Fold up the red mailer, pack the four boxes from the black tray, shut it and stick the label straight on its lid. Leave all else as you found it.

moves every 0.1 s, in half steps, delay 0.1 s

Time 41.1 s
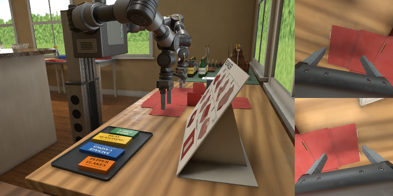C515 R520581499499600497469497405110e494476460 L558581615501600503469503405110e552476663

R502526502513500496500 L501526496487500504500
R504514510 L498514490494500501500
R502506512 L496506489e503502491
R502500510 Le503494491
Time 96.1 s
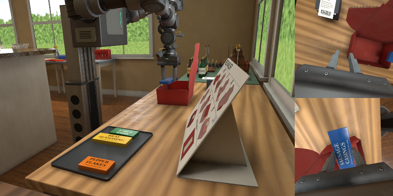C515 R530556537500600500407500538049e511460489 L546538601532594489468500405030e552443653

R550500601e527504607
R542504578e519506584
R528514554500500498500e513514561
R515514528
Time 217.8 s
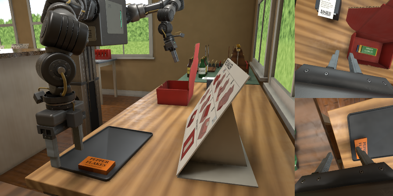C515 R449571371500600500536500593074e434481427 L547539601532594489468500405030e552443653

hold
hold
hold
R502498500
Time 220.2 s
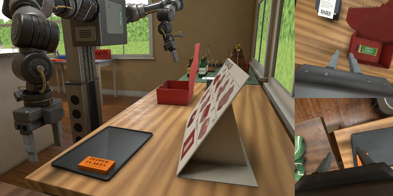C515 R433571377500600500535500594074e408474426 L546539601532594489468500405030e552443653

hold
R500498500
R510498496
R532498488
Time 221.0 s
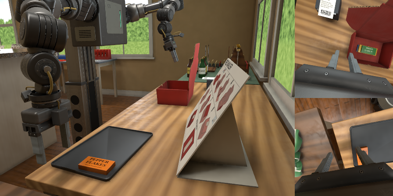C515 R442571373500600500535500594074e423478426 L546538601532594489468500405030e552443653

hold
hold
hold
R468502512
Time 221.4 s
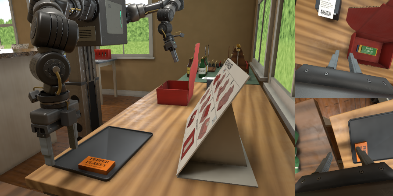C515 R445571373500600500535500594074e425479426 L546538601533594489468500405030e552443653

R441502523
R425498525
R437498525
R462498517
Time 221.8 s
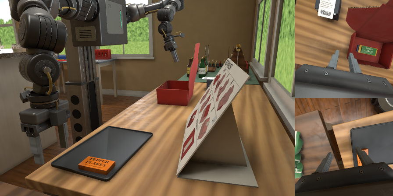C515 R434571376500600500536500593074e408474426 L546538601532594489468500405030e552443653

R487500508
hold
hold
hold
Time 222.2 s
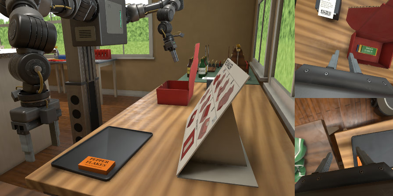C515 R431571378500600500535500594074e406472426 L547539601532594489468500405030e552443653

R525498490
R551498481
R565500478
R558502482
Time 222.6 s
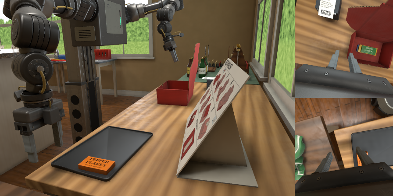C515 R437571375501600500535500594074e415477426 L546538601533594489468500405030e552443653

R534500488
hold
hold
hold
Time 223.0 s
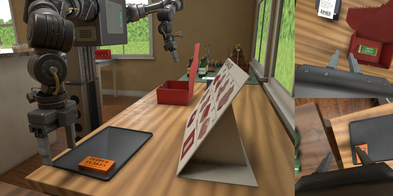C515 R443571373500600500535500594074e422479426 L546538601532594489468500405030e552443653

hold
hold
hold
R502500500
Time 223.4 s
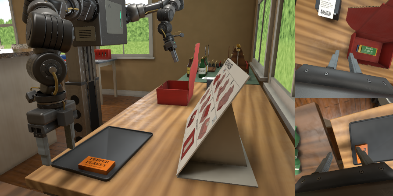C515 R443571373500600500535500594074e422479426 L546538601532594489468500405030e552443653

hold
hold
hold
R471500511
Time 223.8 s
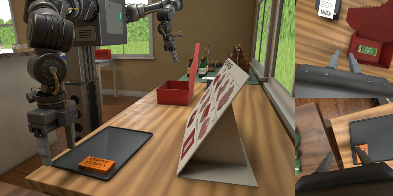C515 R443571373500600500535500594074e422479426 L546538601532594489468500405030e552443653

R443500522
R430496527
R439496525
R464498514
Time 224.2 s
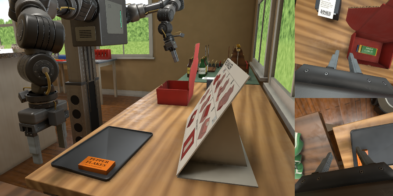C515 R433571377500600500535500594074e407473426 L546538601532594489468500405030e552443653

R487500506
hold
hold
hold
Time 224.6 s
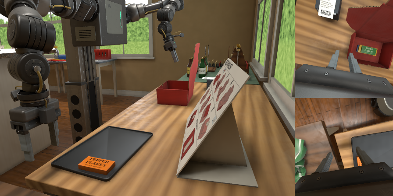C515 R430571378500600500535500594074e405472427 L547539601532594489468500405030e552443653

hold
hold
R500498500
R498498500
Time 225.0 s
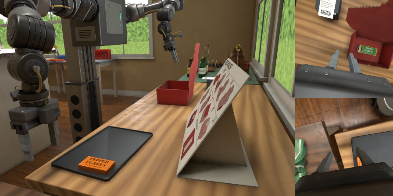C515 R430571378500600500535500594074e405472427 L546538601532594489468500405030e552443653

hold
hold
hold
hold
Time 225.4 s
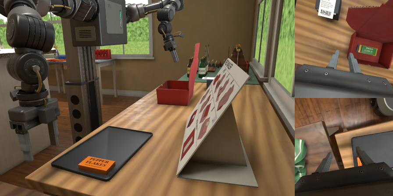C515 R430571378500600500535500593074e405472427 L546538601532594489468500405030e552443653

R529500491
R553502480
R565502476
R555502478
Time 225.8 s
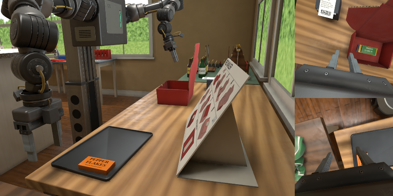C515 R436571376501600500535500594074e414477426 L546538601533594489468500405030e552443653

R536500488
hold
hold
hold
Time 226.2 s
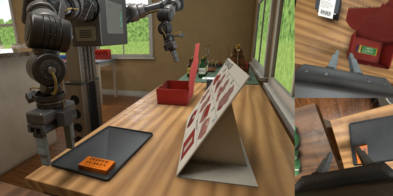C515 R442571374500600500535500594074e420479426 L546539601532594489468500405030e552443653

hold
hold
hold
R502500500
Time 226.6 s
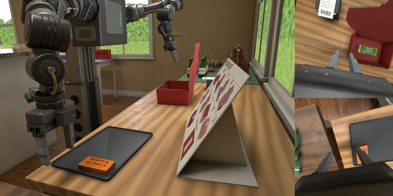C515 R442571374500600500535500594074e420479426 L546538601532594489468500405030e552443653

hold
hold
hold
R473500511
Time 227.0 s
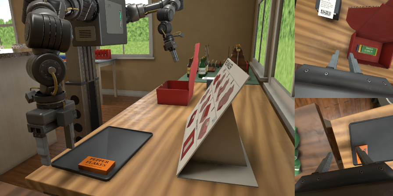C515 R442571374500600500535500594074e421479426 L546538601532594489468500405030e552443653

R447500520
R431496524
R441496523
R466498516
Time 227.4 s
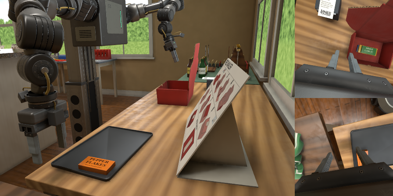C515 R433571377500600500536500593074e407474427 L546538601532594489468500405030e552443653

R489500506
hold
hold
hold
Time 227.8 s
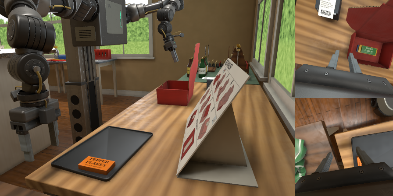C515 R430571378500600500535500594074e405472427 L547539601532594489468500405030e552443653

hold
hold
R498498502
hold
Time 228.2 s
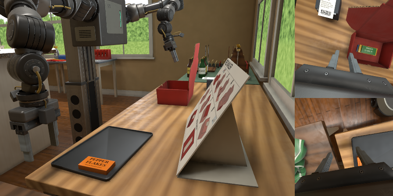C515 R430571378500600500535500594074e405472427 L546538601532594489468500405030e552443653

hold
hold
R527498489
R551500479
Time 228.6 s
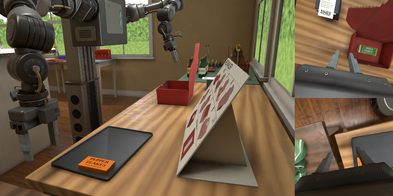C515 R429571378500600500535500593074e406473427 L546538601532594489468500405030e552443653

R565502476e578532494
R555502480
R536498488
R511498496
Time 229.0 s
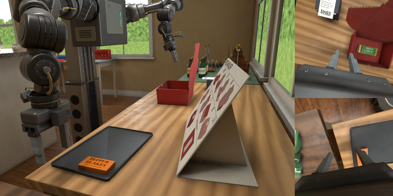C515 R441571374500600500535500594074e420478426 L547539601532594489468500405030e552443653

hold
hold
hold
hold
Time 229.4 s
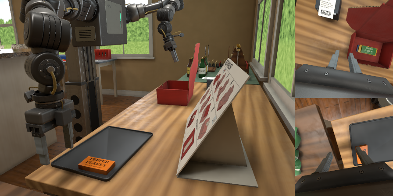C515 R441571374500600500535500593074e420478426 L546538601533594489468500405030e552443653

hold
R502500500
hold
hold
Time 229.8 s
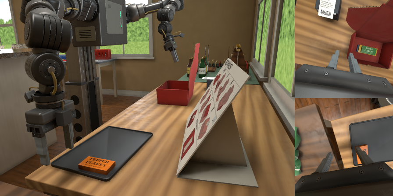C515 R442571374500600500536500593074e421479426 L546538601532594489468500405030e552443653

hold
R473500511
R447500521
R433498524
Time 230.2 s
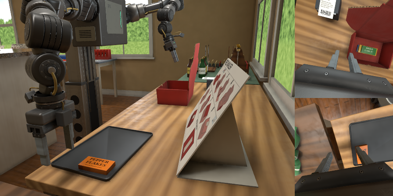C515 R439571375500600500535500594074e413476426 L547539601532594489468500405030e552443653

R445496522
R468498514
hold
R500500500
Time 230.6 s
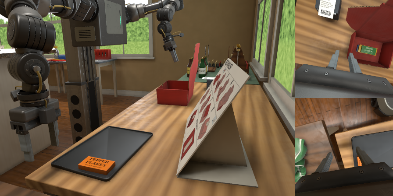C515 R430571378500600500535500594074e405472427 L546538601533594489468500405030e552443653

hold
hold
hold
hold
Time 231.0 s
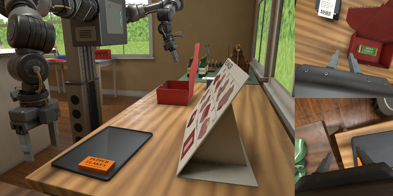C515 R430571378500600500535500594074e405472427 L546538601532594489468500405030e552443653

R498500502
hold
R498498500
hold
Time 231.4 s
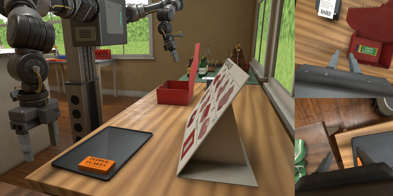C515 R430571378500600500536500593074e405472427 L546538601532594489468500405030e552443653

hold
hold
R527500489
R553502479
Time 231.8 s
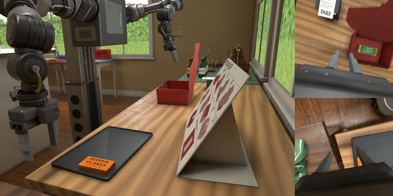C515 R430571378500600500536500593074e406473427 L546538601532594489468500405030e552443653

R567502476
R555502480
R532500488
hold
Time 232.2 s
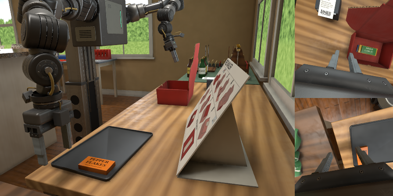C515 R442571374500600500535500594074e420479426 L547539601532594489468500405030e552443653

R500498500
hold
hold
hold
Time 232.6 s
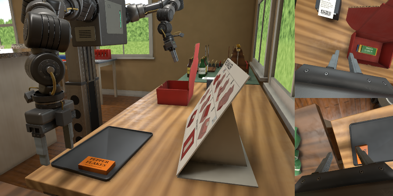C515 R442571374500600500535500594074e421479426 L546538601533594489468500405030e552443653

hold
R500500500
hold
hold
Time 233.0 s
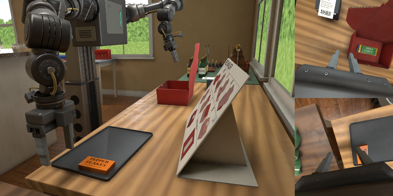C515 R442571373500600500535500593074e421479426 L546538601532594489468500405030e552443653

hold
R473500511
R447498521
R433496526
R443496522
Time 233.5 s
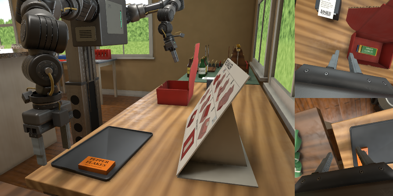C515 R436571376500600500535500593074e410475426 L547539601532594489468500405030e552443653

R466498514
hold
R500500502
hold
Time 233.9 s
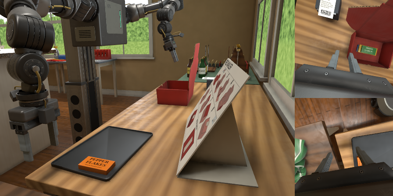C515 R430571378500600500535500594074e405472427 L546538601532594489468500405030e552443653

hold
R525498492
R553498480
R567500478
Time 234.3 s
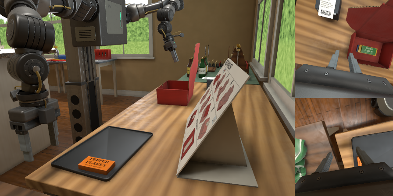C515 R432571377501600500536500593074e410475426 L546538601533594489468500405030e552443653

R558502482
R533500490
R511498496
hold
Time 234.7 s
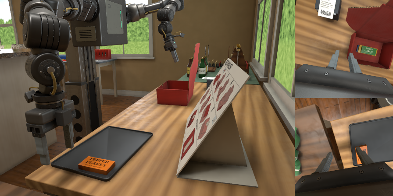C515 R442571374500600500535500593074e420479426 L547539601532594489468500405030e552443653

hold
hold
R473502509
R447502520
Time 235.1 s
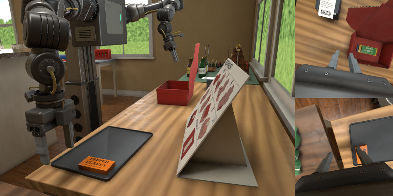C515 R442571374500600500535500594074e418479426 L546538601532594489468500405030e552443653

R431500522
R441498521
R464498512
hold
